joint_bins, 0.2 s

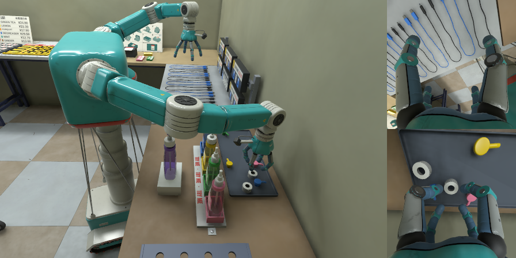R joints 65 69 -67 64 92 -81 -23, 533 -510 70, 0 0 -100, 86 51 0, 45, tips 0 -29 123, 29 0 123, 0 29 123, -29 0 123. L joints 105 49 -74 91 -70 97 -25, 463 139 293, 0 0 -100, 0 -100 0, 126, tips 0 73 123, 73 0 123, 0 -73 123, -73 0 123. Torso joints 414. Base. Camera 118 -954 602, 28 77 -57, 95 -31 5

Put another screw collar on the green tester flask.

126 127 128 126 127 130 127 91 128 128 128 128 128 128 128 128 128 128 128 128 128 128 128 128 128 128 128 255 128 128 128 128 128 128 128 128 128 128 128 128 128 128 128 128
